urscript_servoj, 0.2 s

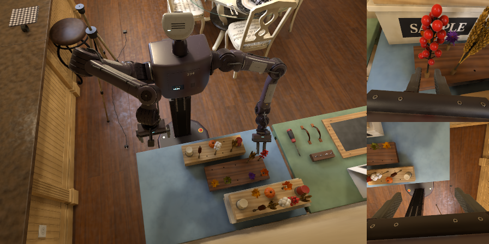R joints 160 35 -131 115 -75 51 155, 403 -184 576, 0 0 -100, 0 -100 0, 110. L joints 29 75 -99 85 34 1 -100, 438 439 111, 80 -17 -57, -21 -98 0, 26. Torso joints 908. Base. Camera 816 -112 1486, -45 7 -89, 19 98 -3
servoj([2.7935, 0.6069, -2.2934, 2.0003, -1.3132, 0.8878, 2.7136]) # right
rq_move(0) # right
servoj([0.4995, 1.3146, -1.7282, 1.4783, 0.6017, 0.0153, -1.7486]) # left
rq_move(195) # left
set_torso([0.908])
set_base([0.000, 0.000, 0.0000])

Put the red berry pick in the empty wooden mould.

servoj([0.5043, 1.2549, -1.7141, 1.4153, 0.5891, 0.0054, -1.7389]) # left
